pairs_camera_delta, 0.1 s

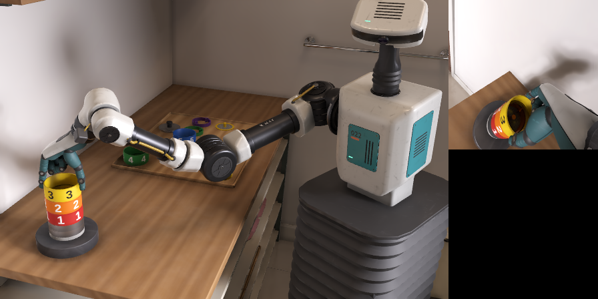R -387 82 1170, -5 90 42, -100 -6 3, 55, tips 14 0 125, 16 95 127, 6 45 63, -10 43 56, -22 42 51. Base. Camera 1543, 4 -91 -42

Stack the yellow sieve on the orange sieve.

position x=+0 y=-2 z=-1 grip=-12 thumb thumb_x=+0 thumb_y=-1 thumb_z=+0 index index_x=+0 index_y=+1 index_z=+0 middle middle_x=+0 middle_y=-1 middle_z=+0 ring ring_x=+0 ring_y=-1 ring_z=+0 little little_x=+1 little_y=-1 little_z=+1 | base forward=+0 left=+0 turn_left=+0.0
